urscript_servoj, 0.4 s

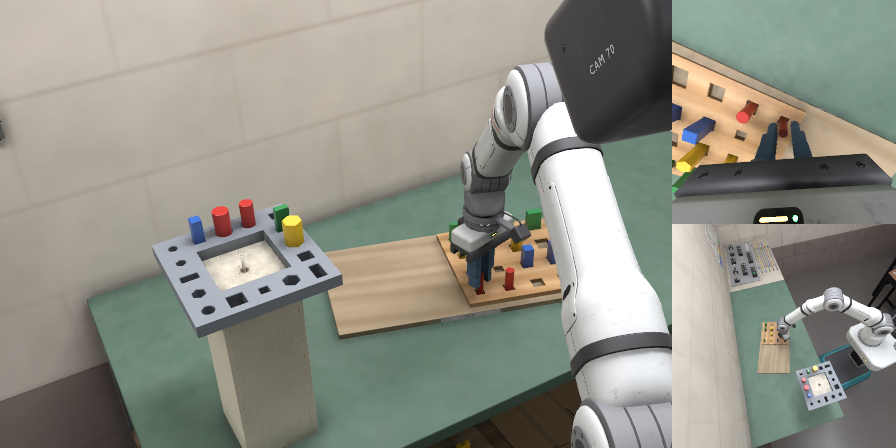R joints 28 54 84 1 41 -35, 612 -288 836, 1 0 -100, -12 99 0, 19. Torso joints 536. Camera -229 483 1738, 72 -41 -56, -54 -84 -7
servoj([0.4832, 0.9446, 1.4671, 0.0117, 0.7241, -0.6122])
rq_move(211)
set_torso([0.536])

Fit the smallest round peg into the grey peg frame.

servoj([0.4836, 0.9424, 1.4688, 0.0117, 0.7245, -0.6126])
rq_move(241)
